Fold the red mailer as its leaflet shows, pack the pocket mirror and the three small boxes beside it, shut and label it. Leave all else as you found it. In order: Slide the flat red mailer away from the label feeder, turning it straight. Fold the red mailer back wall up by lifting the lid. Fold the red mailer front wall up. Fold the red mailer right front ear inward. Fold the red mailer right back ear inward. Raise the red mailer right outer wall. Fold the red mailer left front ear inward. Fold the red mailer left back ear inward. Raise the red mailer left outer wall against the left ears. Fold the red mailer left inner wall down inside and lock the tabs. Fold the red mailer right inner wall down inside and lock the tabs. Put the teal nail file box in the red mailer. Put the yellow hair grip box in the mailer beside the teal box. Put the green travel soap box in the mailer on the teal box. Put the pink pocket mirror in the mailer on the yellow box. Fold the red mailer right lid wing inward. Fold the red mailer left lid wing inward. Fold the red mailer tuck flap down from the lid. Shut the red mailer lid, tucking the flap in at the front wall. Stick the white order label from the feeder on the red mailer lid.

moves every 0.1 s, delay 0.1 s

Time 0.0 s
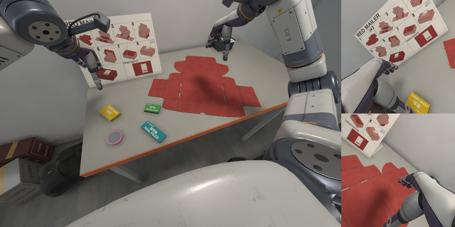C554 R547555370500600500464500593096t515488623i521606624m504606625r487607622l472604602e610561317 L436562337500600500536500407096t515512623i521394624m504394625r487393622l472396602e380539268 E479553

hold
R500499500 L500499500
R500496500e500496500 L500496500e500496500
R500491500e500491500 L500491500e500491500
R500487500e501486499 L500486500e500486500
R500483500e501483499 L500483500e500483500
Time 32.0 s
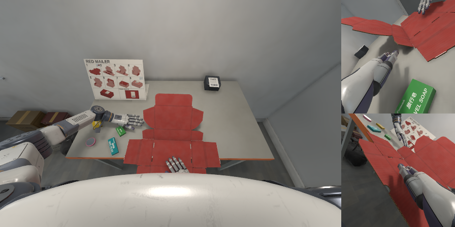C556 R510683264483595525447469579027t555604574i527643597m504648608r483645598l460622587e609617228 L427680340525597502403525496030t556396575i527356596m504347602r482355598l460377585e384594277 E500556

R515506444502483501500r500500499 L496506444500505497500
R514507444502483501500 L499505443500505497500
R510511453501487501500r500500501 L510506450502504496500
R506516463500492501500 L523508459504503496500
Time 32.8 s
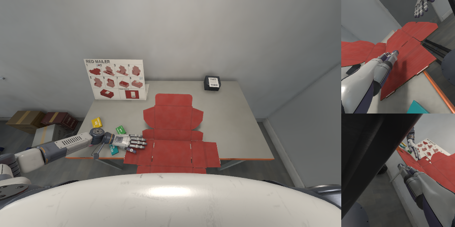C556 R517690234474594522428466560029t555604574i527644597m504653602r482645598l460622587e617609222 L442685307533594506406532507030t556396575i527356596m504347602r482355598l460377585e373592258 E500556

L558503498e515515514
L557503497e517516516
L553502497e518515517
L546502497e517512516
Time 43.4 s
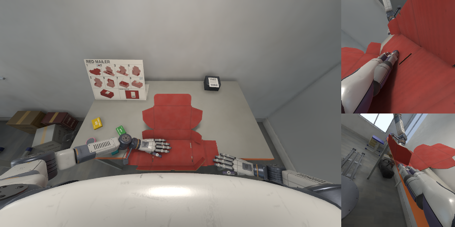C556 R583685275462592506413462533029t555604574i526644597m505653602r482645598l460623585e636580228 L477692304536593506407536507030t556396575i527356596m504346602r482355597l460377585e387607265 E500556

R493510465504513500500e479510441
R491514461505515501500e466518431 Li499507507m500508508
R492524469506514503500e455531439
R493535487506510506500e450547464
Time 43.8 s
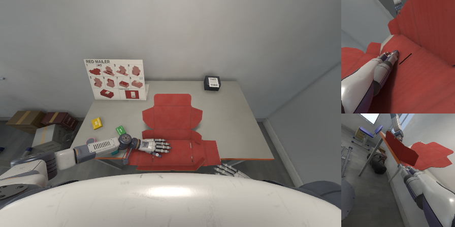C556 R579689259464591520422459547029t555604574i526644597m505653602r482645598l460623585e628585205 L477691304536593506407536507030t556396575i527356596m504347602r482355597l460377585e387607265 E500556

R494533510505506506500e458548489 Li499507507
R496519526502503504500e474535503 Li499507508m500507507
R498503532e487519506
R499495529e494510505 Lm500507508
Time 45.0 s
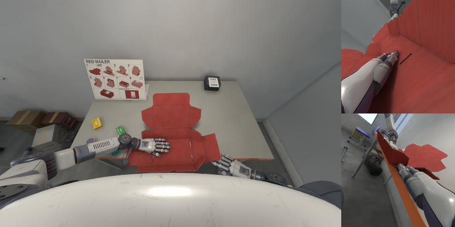C556 R574680276463591519419459541028t555604574i528644597m504650605r482645598l460623585e624590203 L477691304536593507407536506029t556396575i525356597m503347602r482355597l460377585e387606265 E500556

R477487532497483492500i498500500m501504497 Lm504506506
R476491530497485490500m501505495 Lm505506506
R472494522496488487500i495497503m502503496 Li503506506
R469496514496492484500 Li504506506m506505506
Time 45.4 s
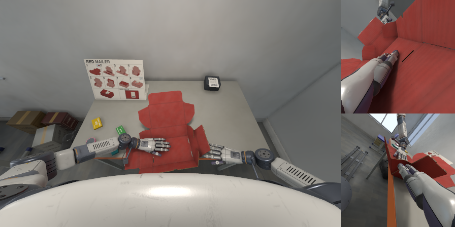C556 R566673288469595508408468521031t555604574i529645595m505656599r482645598l460623585e632588224 L476691305537593507407536505029t556396575i524357598m502348603r482355597l460377585e387607265 E500556

R469497507496495482500i500500501m497497504
R471499503497498482500m496496506 Li505506506m506505506
R479501503497500485500i501500500m495495507 Lm506505505
R490502504498501491500m494495507 Li505506506
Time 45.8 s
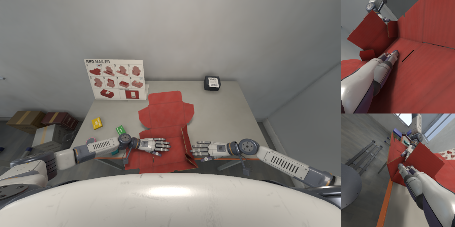C556 R554671291488599502401488512032t555604574i526644597m512659595r482645598l460623585e633589237 L477691305537593507407536504029t556396575i524357597m503347603r482355597l460377585e387607265 E500556

R506501501499502497500m493495506 Li505506506
R522498497499504502500m491495506 Li505506506
R533495492500507505500m491498501 Li505506506
R541494487501510505500m492494505 Li505506506
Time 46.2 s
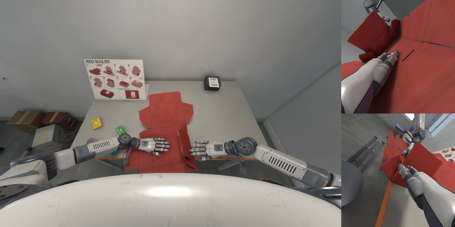C556 R555669290491600501401491514030t555604574i527643597m506654601r482645598l460623585e634587237 L477691305537593507407536504030t556396575i526357597m505347602r482355597l460377585e387607264 E500556

R544497484501511505500m494498500
R545501484500510503500m500499500 Li504506507
R544505486500508501500m504505494 Lm502506506
R544503494501505502500m505505494 Lm501506506
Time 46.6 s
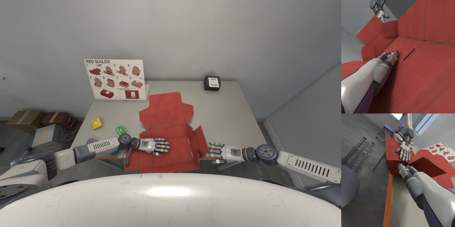C556 R569667286484599504405483525027t555604574i527643597m499648608r482645598l460623585e640569233 L477691304536593506407536505030t556396575i528356596m507346602r482355597l460377585e387607265 E500556

R546497507502501505500e500494485
R538486520502495506500m502504495e498505487 Li502507507m500506506
R526475527501489503500e499505500
R512465533500484499500 Lm500506506
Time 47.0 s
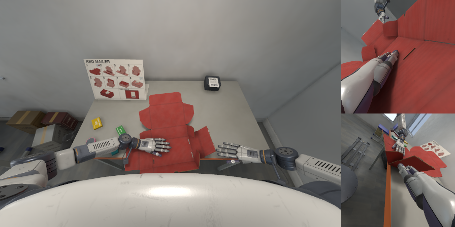C556 R586667285479598507407478530027t555604574i527643597m504650607r482645598l460623585e641565228 L477691304536593506407536505030t556396575i528356596m507346601r482355597l460377585e387606265 E500556

R504462534499482497500e503494522 Li502506506m500506506
R494465531499484496500e499509518 Lm499506507
R483472526499487495500 Li501507507m499507507
R468481521499492496500 Lm499507507
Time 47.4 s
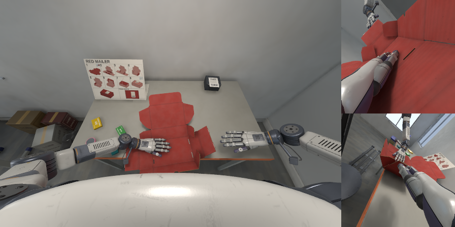C556 R590651299479598502402479506028t555604574i527643597m504650606r482645598l460623585e641565235 L477691304536593506407536505030t556396575i528356596m506346601r482355597l460377585e387606264 E500556

R456491518500496497500
R446497515500499497500 Lm500507507
R443499513500501496500 Lm500507508
R444503509500503496500
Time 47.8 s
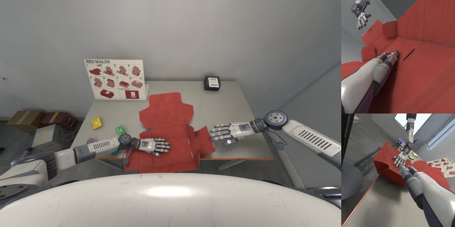C556 R574647306485599499401485498028t555604574i527643597m504650606r482645598l460623585e637579241 L477692304536593506407536506029t556396575i527356596m505347602r482355597l460377585e387607265 E500556

R444507504500504497500
R446510500500505497500 Lm499507507
R448510499500506496500
R455507495500509496500
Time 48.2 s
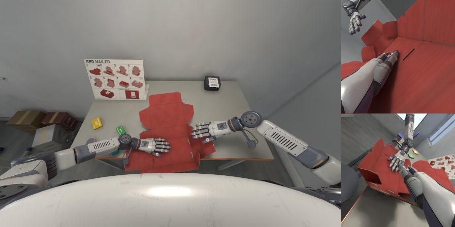C556 R552649308491600499401491503028t555604574i527643597m504650606r482645598l460623585e630594248 L477692304536593506407536506030t556396575i527356596m505347602r482355597l460377585e387607265 E500556

R464504489499514496500
R472501485499518496500
R474500483499519496500
R475499484499519497500 Li502507508
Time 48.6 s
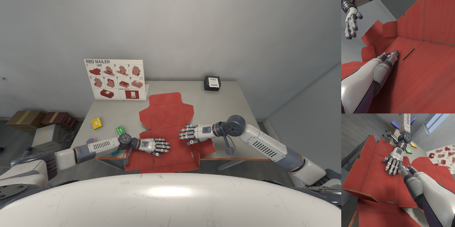C556 R536651305497600499402497521028t555604574i527643597m504650606r482645598l460623585e623603249 L477692304536593506407536506030t556396575i527356596m504347602r482355597l460377585e387607265 E500556

R475500484498520497500 Lm500506507
R475500484498520496500
R475499484498519496500 Li503507507
R478499486499518496500 Li503506506
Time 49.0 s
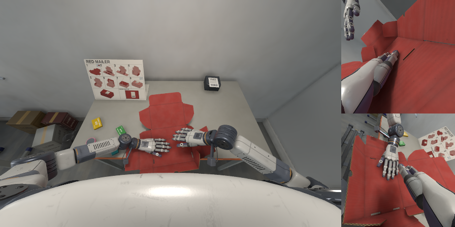C556 R526651298502600497412503547028t555604574i527643597m504650606r482645598l460623585e615613244 L477692304536593506407536506030t556396575i527356597m504346602r482355597l460377585e387607265 E500556

R480499487499516497500
R486500492499512498500 Li503507507
R493500497 Lm499506506
hold
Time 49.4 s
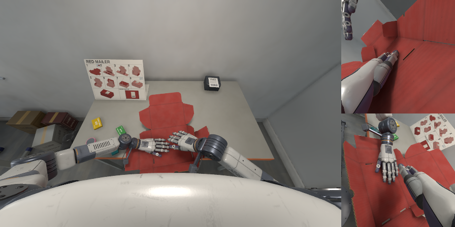C556 R518650292505600495425507565028t555604574i527643597m504650606r482645598l460623585e603622239 L477692304536593506407536506030t556396575i527356596m504346602r482355597l460377585e387607265 E500556

hold
Lm499506507
Li503507508
hold
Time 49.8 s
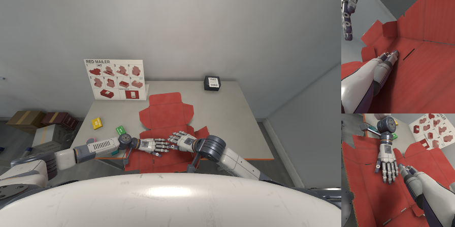C556 R518650292505600495425507566028t555604574i527643597m504650606r482645598l460623585e602623239 L477692304536593506407536506030t556396575i527356596m504346602r482355597l460377585e387607265 E500556

R500500501 Lm499505505
Li503508508
Li503509508
Lm500506506
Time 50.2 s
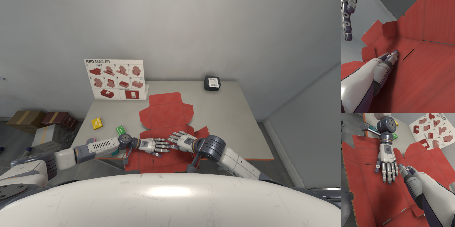C556 R518650292505600495425507566028t555604574i527643597m504650606r482645598l460623585e602623239 L477692304536593506407536506030t556396575i527356597m504346602r482355597l460377585e387607265 E500556

Li503508507
Rt501500500
Rt513490505i499495506 Li503508508
Rt523464523i497484516m500491507r501494507l501498502
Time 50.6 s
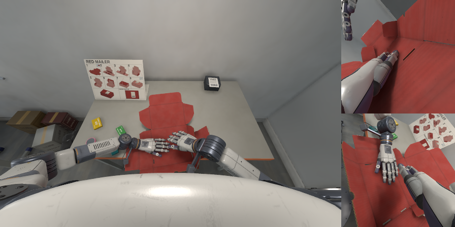C556 R518650292505600495425507566028t557604574i527643597m504650606r482645598l460623585e602623239 L477692304536593506407536506030t556396575i527357596m505347602r482355597l460377585e387607265 E500556

Rt511435540i496475521m500474515r503487512l504495507 Li502509509m499506507
Rt475413545i496468521m500461516r504471520l508488513
Rt444418529m500470509r504475515l510487513
Rt447446510i498487506l508487510
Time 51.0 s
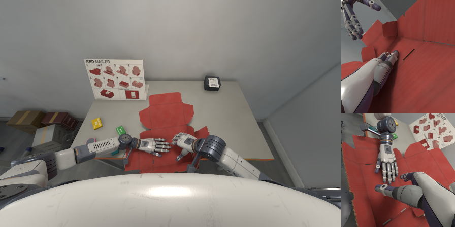C556 R518650292505600495425507566072t560528621i522613621m504617624r486624615l466615594e602623239 L477692304536593506407536506030t556396575i527357596m504346602r482355597l460377585e387607265 E500556

Rt471472498m500494500r501488504 Li502509509m499506506
Rm500496500
R499502502501501500500t494496499r500494502l501498502
R497505507501506501500l501498502 Li502509509
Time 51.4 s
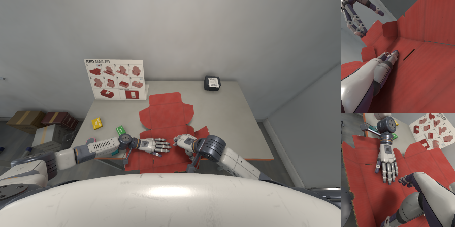C556 R518650292505600495425507566096t520488623i521606624m504607625r487608621l471605602e602623239 L477691304536593506407536506029t556396575i527357597m504347602r482355597l460377585e387607265 E500556

R494509513502512502500l501499501
R493512518503517502500l500501500
R492516519504518503500
R493522516503515503500
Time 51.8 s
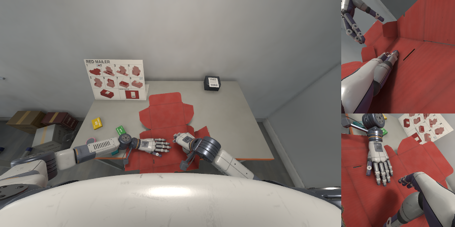C556 R515654298502600498438503578096t515488623i521606624m504606625r487607621l472603603e597626236 L477691304536593506407536506029t556396575i527357597m504347602r482355597l460377585e387607265 E500556

R495530511502510502500 Li502509510
R498539506502505500500
R499543502501502500500 Li503508509
R500536501 Lm500505505
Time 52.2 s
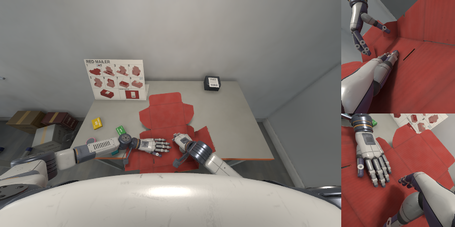C556 R514667302500600500448500586096t515488623i521606624m504606625r487607621l472603603e591628230 L477691304537593506407536506029t556396575i527357597m504347602r482355597l460377585e387607265 E500556

R501525500 L498505499i502510510
R502516498499500499500 L498497499
R503511496497500498500 L494490498i502510510
R503511494496500498500m499500501 L479488494499498504500
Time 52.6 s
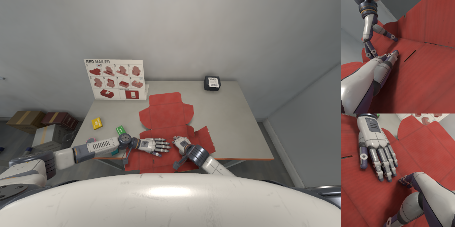C556 R514676301500600500448499586096t515488623i521606624m505607624r487607621l472603603e590628228 L477690304535593506407535506026t556396575i527360601m504350605r482355597l460377585e386606265 E500556

R504514494495500497500 L463490490498496502500i502505504m500498498e475478484
R503514494m499496502 L451493488498494501500i500501501m500496496e473478475
Rm500495503 L446495487497494500500i499495495m500496496e474478471
R503513496494500497500t501499500m500493504 L445496486496494499500i498493494m500497497e477478471
